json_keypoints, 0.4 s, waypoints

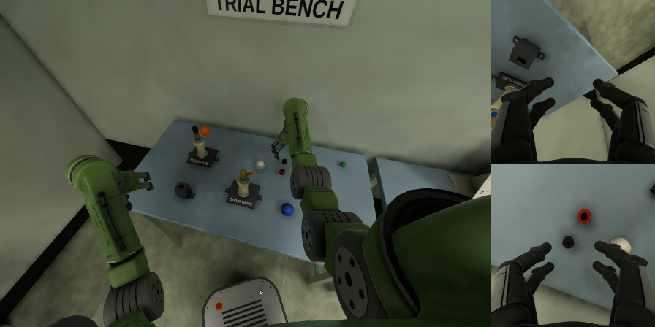R 628 -358 902, 0 0 -100, 0 100 0, 65, tips 18 -41 147, 18 41 147, -18 41 146, -18 -41 147. L 539 272 998, 41 7 -91, -17 99 0, 59, tips 18 38 147, 18 -37 147, -18 -38 147, -18 38 146. Base. Head -15 52. Camera 115 -24 1572, 59 -16 -79, -26 -97 0
{"right": {"points": [628.3, -357.9, 1022.0, 628.3, -400.2, 901.8, 628.0, -314.9, 902.1], "thumb": [18.0, -40.5, 146.8], "index": [18.4, 40.7, 147.0], "middle": [-18.4, 40.6, 146.5], "ring": [-18.4, -40.5, 146.7]}, "left": {"points": [489.7, 263.7, 1106.7, 532.7, 311.2, 997.8, 546.1, 233.2, 997.8], "thumb": [18.2, 37.7, 146.6], "index": [18.4, -37.4, 147.1], "middle": [-18.4, -37.8, 146.5], "ring": [-18.4, 37.7, 146.5]}, "base": [0.0, 0.0, 0.000], "head": [-0.262, 0.904]}

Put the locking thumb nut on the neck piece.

{"right": {"points": [623.2, -355.8, 1025.8, 623.6, -398.7, 905.8, 623.4, -312.9, 905.8], "thumb": [18.0, -41.5, 146.3], "index": [18.4, 40.6, 147.0], "middle": [-18.4, 40.6, 146.4], "ring": [-18.4, -40.4, 146.7]}, "left": {"points": [483.8, 266.4, 1109.0, 527.2, 313.6, 1000.1, 540.6, 235.6, 1000.4], "thumb": [18.2, 37.3, 146.6], "index": [18.4, -37.8, 147.1], "middle": [-18.4, -37.9, 146.5], "ring": [-18.4, 37.1, 146.6]}, "base": [22.6, -12.4, 0.000], "head": [-0.260, 0.904]}
